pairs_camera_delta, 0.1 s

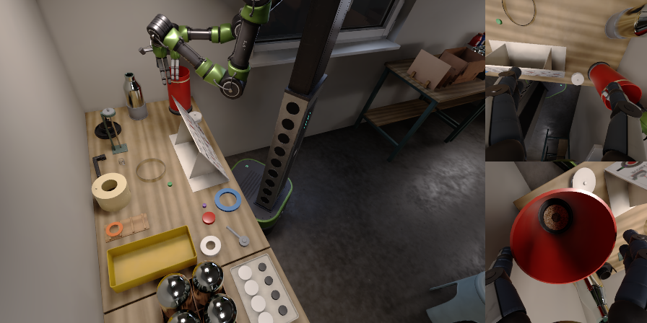R -373 -500 1472, -9 79 61, 9 62 -78, 126, tips 0 -88 137, 12 87 138, -12 86 138. L -367 -407 1188, -10 66 74, -43 -70 57, 126, tips 0 75 145, 12 -74 147, -12 -74 147. Base. Camera 1041, 11 -66 -74

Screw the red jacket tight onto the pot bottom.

R: position x=-1 y=+0 z=+0 rotation rx=+4.2 ry=-23.3 rz=-25.8 thumb thumb_x=+0 thumb_y=+0 thumb_z=+0 index index_x=+0 index_y=+0 index_z=+0 middle middle_x=+0 middle_y=+0 middle_z=+0 | L: position x=+0 y=+0 z=+0 | base forward=+0 left=+0 turn_left=+0.0
